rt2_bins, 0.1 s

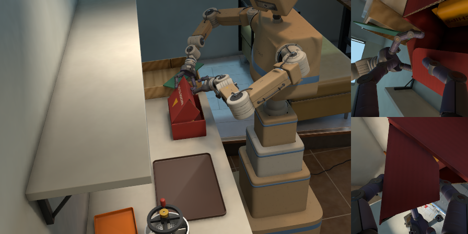R 463 -96 969, 35 81 -47, -80 0 -60, 76, tips 0 -48 146, 0 45 146. L 401 -67 1006, 46 -79 -40, 74 59 -32, 44, tips 0 31 146, 0 -29 147. Base. Camera 623 1707 2049, -5 -82 -57, -99 12 -9

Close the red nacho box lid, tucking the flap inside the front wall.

0 127 127 128 127 128 129 78 128 125 128 128 129 128 127 128 129 128 128 128 157 128 128 128 128 128 128 128 128 128
